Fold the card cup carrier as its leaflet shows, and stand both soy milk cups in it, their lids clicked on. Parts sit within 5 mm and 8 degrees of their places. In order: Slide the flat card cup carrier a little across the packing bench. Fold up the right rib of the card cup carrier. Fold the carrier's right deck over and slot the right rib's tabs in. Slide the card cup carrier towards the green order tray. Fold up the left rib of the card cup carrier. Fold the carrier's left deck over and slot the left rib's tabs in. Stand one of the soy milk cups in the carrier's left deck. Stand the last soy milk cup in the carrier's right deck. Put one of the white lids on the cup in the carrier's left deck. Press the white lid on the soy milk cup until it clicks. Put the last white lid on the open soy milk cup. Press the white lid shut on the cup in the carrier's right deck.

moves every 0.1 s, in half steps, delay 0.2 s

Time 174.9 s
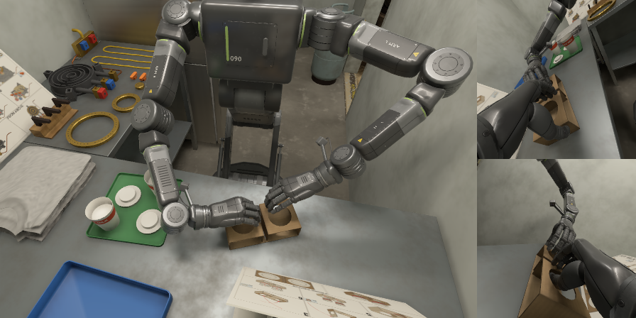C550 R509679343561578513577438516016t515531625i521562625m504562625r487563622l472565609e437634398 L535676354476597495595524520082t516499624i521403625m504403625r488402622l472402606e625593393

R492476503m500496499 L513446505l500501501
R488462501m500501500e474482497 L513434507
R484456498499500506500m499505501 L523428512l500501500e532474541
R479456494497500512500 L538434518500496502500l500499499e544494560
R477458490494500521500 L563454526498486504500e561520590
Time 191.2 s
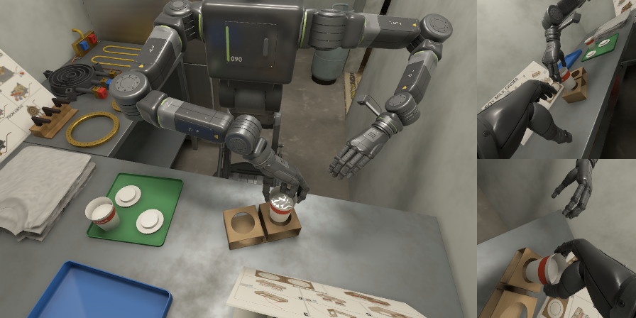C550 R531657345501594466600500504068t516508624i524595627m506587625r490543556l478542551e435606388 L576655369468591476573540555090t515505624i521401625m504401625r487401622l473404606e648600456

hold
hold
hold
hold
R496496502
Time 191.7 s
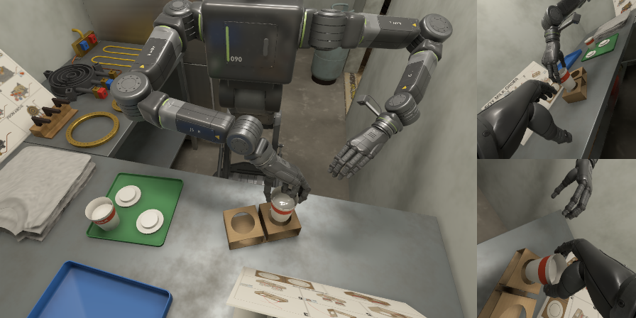C550 R531657345501594466600500504068t516508624i524595627m506587625r490543556l478542551e435606388 L576655369468591476573540555090t515505624i521401625m504401625r487401622l473404606e648600456

hold
R496496502
Rt498509500
hold
hold
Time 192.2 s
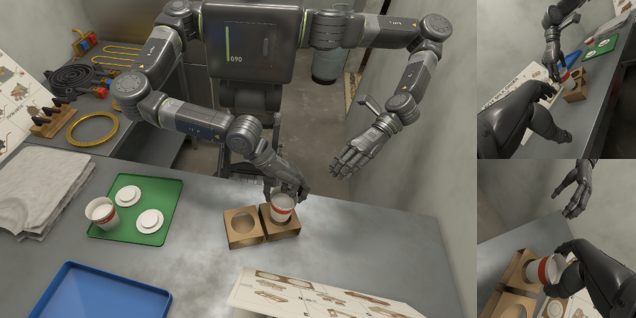C550 R531657345501594466600500504068t516508624i524595627m506587625r490543556l478542551e435606388 L576655369468591476573540555090t515505624i521401625m504401625r487401622l473404606e648600457

R498500500
R498508500
R498524500
R498538500
R498546500
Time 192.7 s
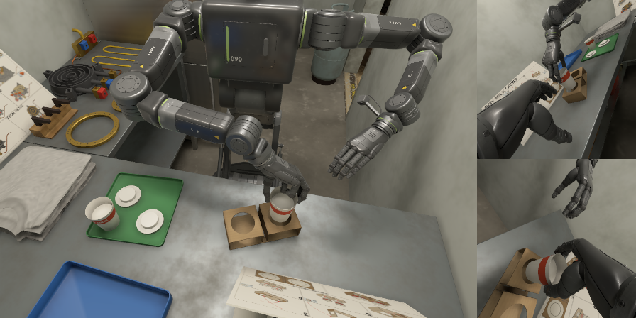C550 R531658345501594466600500504069t515508624i524595627m506587625r490543556l478542551e435608389 L576655369468591476573541555090t515505624i521401625m504401625r487401622l473404606e648600457

R498548500
R498540500
R498528500
R498516502
R498506502
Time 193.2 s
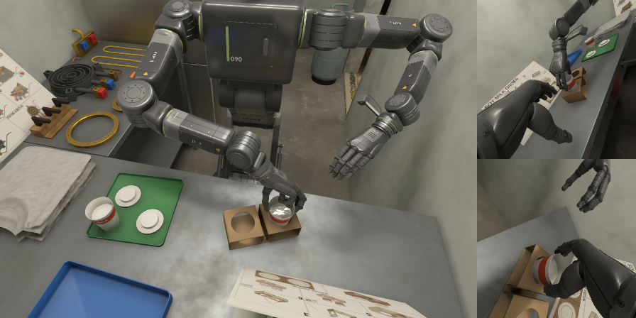C550 R531670345501594466600500504069t515508624i524595627m506587625r490543556l478542551e436615390 L576655369468591476573540555090t515505624i521401625m504401625r487401622l473404606e648600457

hold
hold
R498500500t500508500m500492499
Rt500503500m500497500
Rt500499500m500501500
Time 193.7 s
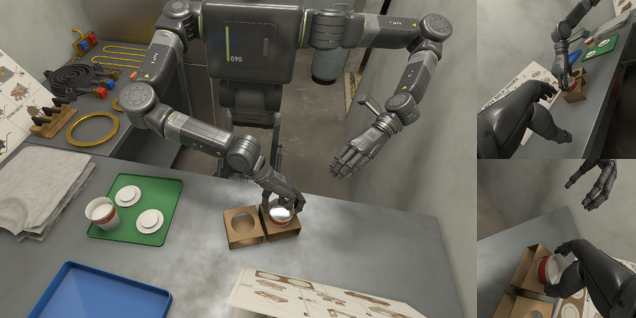C550 R531672345501594466600500504069t515508624i524595627m506587625r490543556l478542551e436615390 L576655369468591476573540555090t515505624i521401625m504401625r487401622l473404606e648600457

Rt500499500i500502500
Rt500499500i500503500m500502500
Rt500498500i500503500m500503500
Rt500494500i500504499m500506500r500500501l500500501
Rt500487500i500505499m500511500r500500503l501498503
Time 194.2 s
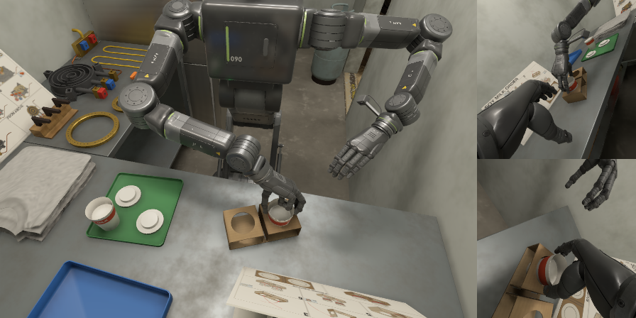C550 R531672345501594466600500504074t515505624i524598627m506589625r490543556l478542551e436615390 L576655369468591476573540555090t515505624i521401625m504401625r487401622l473404606e648600457

Rt500489500i500505499r500499503l500499503
Ri500504499m500506500r500498506l501498505
Ri500503499
R498490502i500501500r500500504l501499504
R498482502i500499500r500500502l500500502
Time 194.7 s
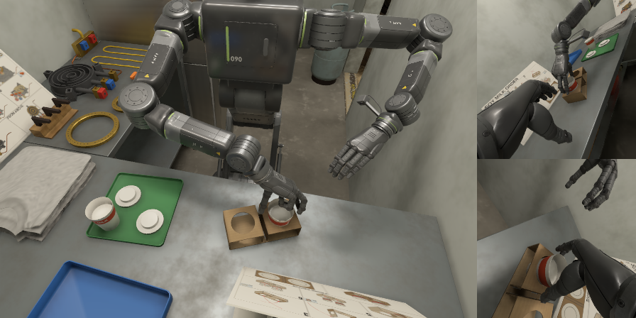C550 R531672345501594466600500504095t515492624i524604625m506601626r490541562l478539556e436615390 L576655369468591476573541555090t515505624i521401625m504401625r487401622l473404606e648600457

R496464500i500497501r500500502
R494448501i500497501l500500501e493466493
R478442500r500500501
R454448501500502500500
R426464501500506500500
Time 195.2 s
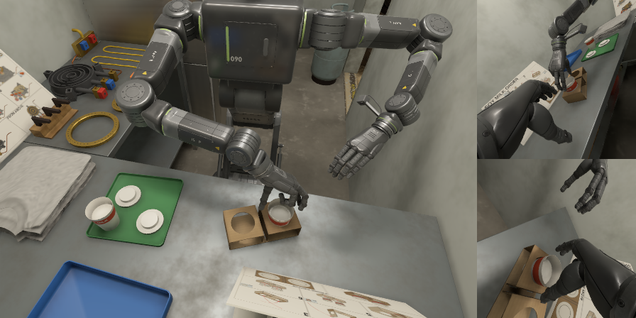C550 R530664345501594465600500505094t515492624i524602626m507601626r490541565l479539559e433609389 L576655369468591476573541555090t515505624i521401625m504401625r487401622l473404606e648600457

R404480502500512500500
R392492503500516500500
R386498501498520500500e416488545
R386500501498520502500
R386498501500520502500
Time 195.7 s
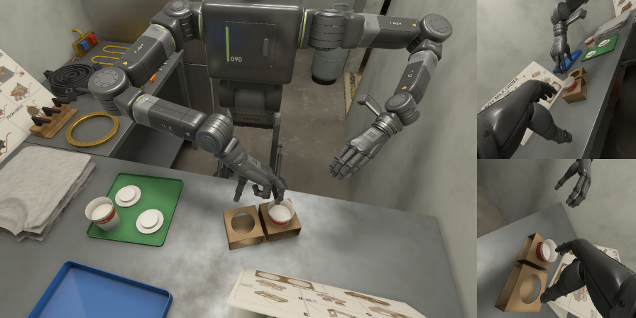C550 R507657345498594465600500495094t515492624i524601626m507601626r490541566l479539560e413606398 L576655369468591476573540555090t515505624i521401625m504401625r487401622l473404606e648600457

R386500503500520500500
R386498501498522500500
R386498501498522500500
R386500501500520502500e444486564
R386500501500520502500e450484563
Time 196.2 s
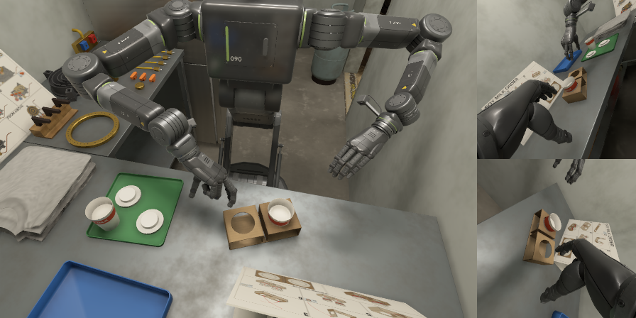C550 R476657345491593464597500475094t515492624i524601626m507601626r490541566l479539560e393605415 L576655369468591476573541555090t515505624i521401625m504401625r487401622l473404606e648600457

R386498501498520500500e454488567
R388498501498520500500e460492566
R386500501500522500500e466490564
R384500502500522502500
R383500500498520502500
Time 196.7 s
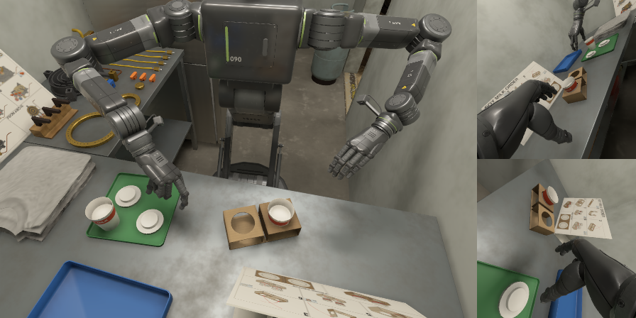C550 R446657346484593466591500458094t515492624i524601626m507601626r490541566l479539560e382601432 L576655369468591476573541555090t515505624i521401625m504401625r487401622l473404606e648600457

R385500499498520500500
R388498501498520500500
R398498500498518502500
R411500499500516502500
R436500498500512500500
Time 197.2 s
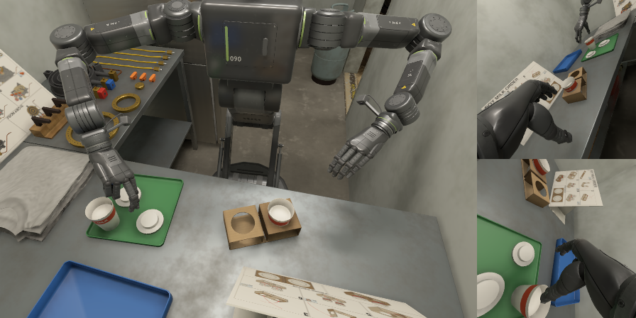C550 R415657347477592468581500441094t515492624i524601626m507601626r490541566l479539560e377600446 L576655369468591476573541555090t515505624i521401625m504401625r487401622l473404606e648600457

R462500500500508500500
R484500500
R496498498
hold
hold
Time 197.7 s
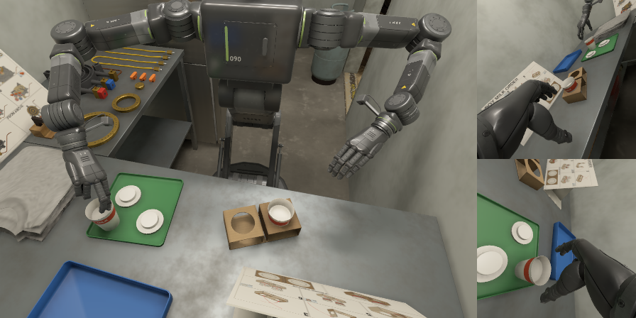C550 R402657347474592470576500435094t515492624i524601626m507601626r490541566l479539560e376600449 L576655369468591476573540555090t515505624i521401625m504401625r487401622l473404606e648600457

hold
R500500500
R502500500
R502502498
R502502498
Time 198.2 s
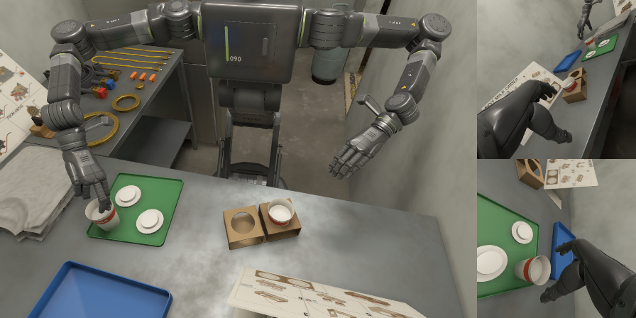C550 R402657347474592470576500435094t515492624i524601626m507601626r490541566l479539560e376600449 L576655369468591476573540555090t515505624i521401625m504401625r487401622l473404606e648600457

hold
hold
R500506498
R500518498
R500538496e502506496
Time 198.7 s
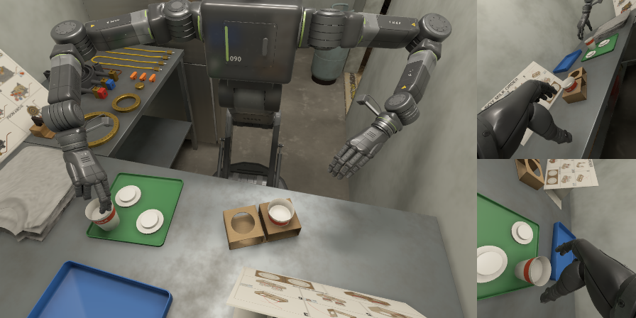C550 R403657346474592470576500435094t515492624i524601626m507601626r490541566l479539560e376600448 L576655369468591476573540555090t515505624i521401625m504401625r487401622l473404606e648600457

R500552496498500500500e503508490
R500552498
R500544500
R500528500
R500516500
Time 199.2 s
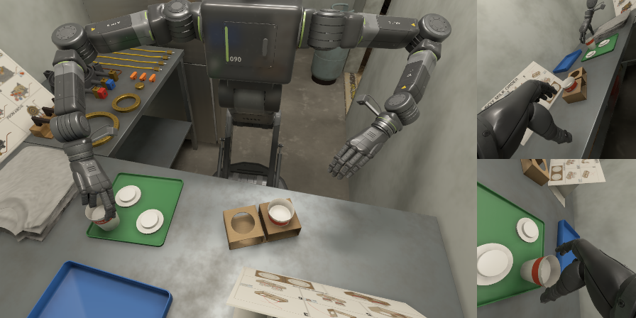C550 R403669346474592470576500435094t515492624i524601626m507601626r490541566l479539560e377603446 L576655369468591476573540555090t515505624i521401625m504401625r487401622l473404606e648600457

hold
hold
hold
Rt500504500i500497500m500496500
hold
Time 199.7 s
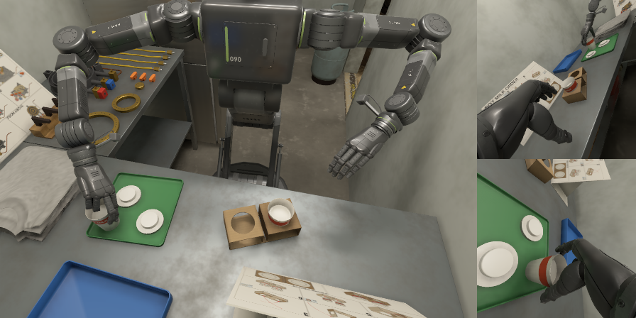C550 R403672346474592469576500435094t515492624i524601626m507601626r490541566l479539560e377603446 L576655369468591476573540555090t515505624i521401625m504401625r487401622l473404606e648600457

Rt500504500i500497500m500496500
Rt500504500i500497500m500496500
Rt500504500i500497500m500496500
Rt500504500i500497500m500496500
Rt500504500i500497500m500495500
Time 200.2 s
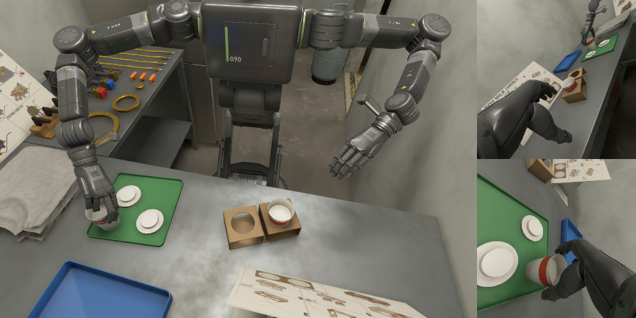C550 R403672346474592469576500435082t515499625i524596626m506595626r490541566l479539560e377603446 L576655369468591476573540555090t515505624i521401625m504401625r487401622l473404606e648600457

Rt500504500m500495500
Rt500504500i500498500m500495500
Rt500504500i500498500m500495500
Rt500504500i500498500m500500499
Rt500499500i500498500m500501500
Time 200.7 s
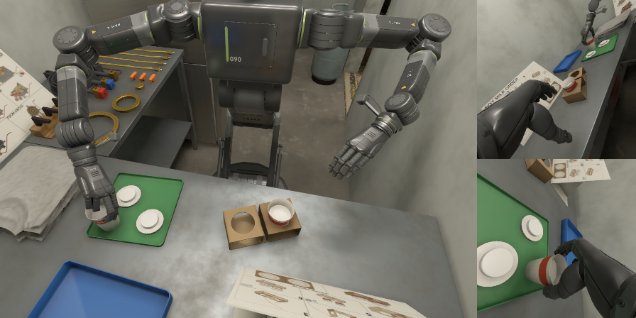C550 R403672346474592469576500435071t515505625i524592626m506589626r490541566l479539560e377603446 L576655369468591476573540555090t515505624i521401625m504401625r487401622l473404606e648600457

Ri500498500
Ri500498500
Ri500498500
Rt500499500i500497500
hold
